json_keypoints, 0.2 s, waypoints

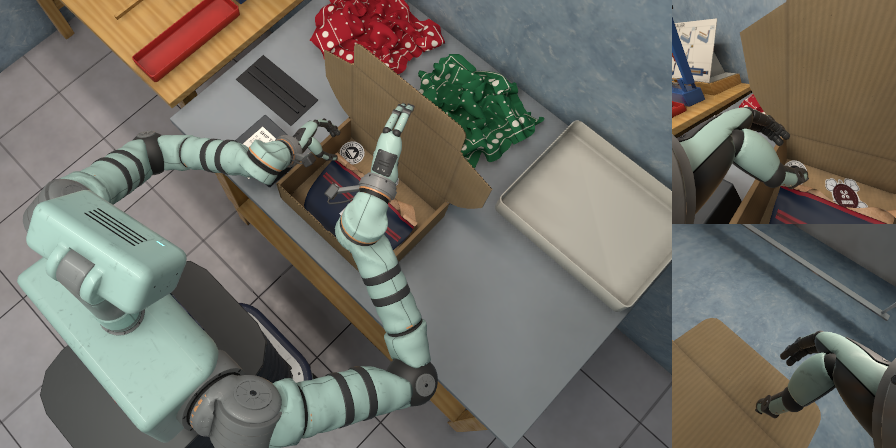R 599 -64 387, 83 31 -47, 44 17 88, 60, tips 13 3 105, 18 75 105, 4 76 106. L 567 81 157, 49 -49 -72, -74 -68 -3, 44, tips 13 -11 104, 18 -67 105, 4 -68 105. Base. Camera 164 -379 1367, 22 25 -94, 71 -70 -3
{"right": {"points": [499.6, -101.8, 443.2, 581.2, -71.0, 351.6, 616.2, -57.6, 421.9], "thumb": [12.9, 3.2, 104.8], "index": [17.8, 75.2, 104.9], "middle": [3.6, 75.8, 105.6]}, "left": {"points": [508.4, 139.6, 243.9, 543.0, 58.9, 155.9, 590.4, 102.5, 158.1], "thumb": [12.9, -10.6, 104.4], "index": [17.6, -67.2, 105.4], "middle": [3.5, -68.1, 105.4]}, "base": [0.0, 0.0, 0.000]}

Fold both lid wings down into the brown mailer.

{"right": {"points": [499.5, -101.4, 443.3, 581.0, -70.7, 351.6, 616.1, -57.2, 422.1], "thumb": [12.4, 3.1, 104.4], "index": [17.8, 75.1, 104.9], "middle": [2.8, 75.7, 105.8]}, "left": {"points": [500.0, 183.7, 249.0, 538.8, 92.6, 174.0, 586.4, 136.1, 173.5], "thumb": [12.8, -10.7, 104.4], "index": [18.2, -67.3, 105.4], "middle": [3.6, -68.6, 105.0]}}
